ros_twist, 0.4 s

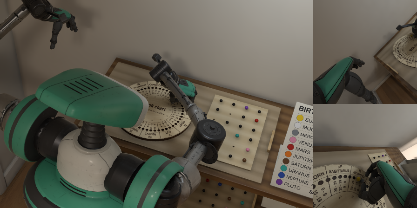R 621 8 31, 0 1 -100, 76 -65 -1, 12, tips 17 28 106, 18 66 108, 7 44 73, -10 40 66, -21 39 59. L 431 398 286, 0 1 -100, -100 0 0, 96, tips 15 12 123, 21 -106 124, 4 -106 125, -13 -107 122, -28 -104 102. Base. Camera -614 -561 1414, 61 33 -72, 53 -85 5

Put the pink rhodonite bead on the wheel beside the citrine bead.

right_twist: {linear: {x: -0.025, y: -0.129, z: 0.030}, angular: {x: 0.00, y: -0.01, z: 0.18}}
right_gripper: {position: 0.013}
right_thumb: {thumb_x: 0.000, thumb_y: 0.000, thumb_z: 0.000}
right_index: {index_x: 0.000, index_y: 0.000, index_z: 0.000}
right_middle: {middle_x: 0.000, middle_y: 0.000, middle_z: 0.000}
right_ring: {ring_x: 0.000, ring_y: 0.000, ring_z: 0.000}
right_little: {little_x: -0.001, little_y: 0.001, little_z: 0.003}
left_twist: {linear: {x: 0.000, y: 0.000, z: 0.000}, angular: {x: 0.00, y: 0.00, z: 0.00}}
left_gripper: {position: 0.096}
left_thumb: {thumb_x: 0.000, thumb_y: 0.000, thumb_z: 0.000}
left_index: {index_x: 0.000, index_y: 0.000, index_z: 0.000}
left_middle: {middle_x: 0.000, middle_y: 0.000, middle_z: 0.000}
left_ring: {ring_x: 0.000, ring_y: 0.000, ring_z: 0.000}
left_little: {little_x: 0.000, little_y: 0.000, little_z: 0.000}
cmd_vel: {linear: {x: 0.000, y: 0.000}, angular: {z: 0.000}}
